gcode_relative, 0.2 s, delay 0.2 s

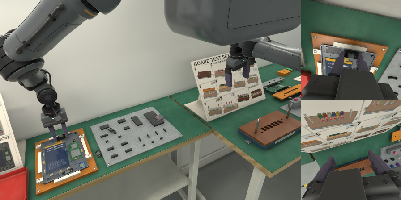R 239 -351 174, 1 -20 -98, -4 -98 20, 94. L 457 464 31, -1 1 -100, 0 -100 -1, 36. Base. Camera -362 405 587, 78 -38 -49, -46 -89 -6

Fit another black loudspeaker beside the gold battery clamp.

T2 G91 G1 X0.0 Y0.2 Z-1.0 A0.2 B0.1 C0.0 S31.9
